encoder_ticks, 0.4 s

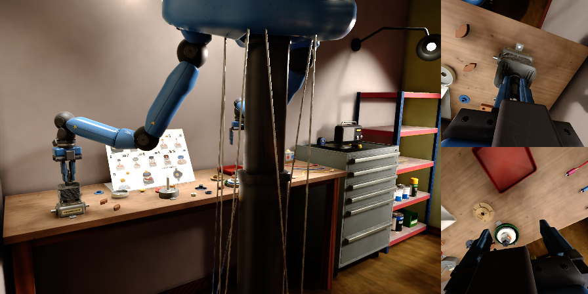R joints -8 37 73 0 -110 8, 635 -142 215, 0 0 -100, 0 -100 0, 94. L joints 75 23 84 0 -108 132, 210 690 149, 0 0 -100, -45 89 0, 18. Torso joints 825. Base. Camera -1098 384 464, 96 -23 -15, -23 -97 1
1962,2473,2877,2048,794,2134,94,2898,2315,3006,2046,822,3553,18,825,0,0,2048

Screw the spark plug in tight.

1961,2473,2877,2048,794,2134,94,2898,2316,3001,2047,825,3356,0,825,0,0,2048
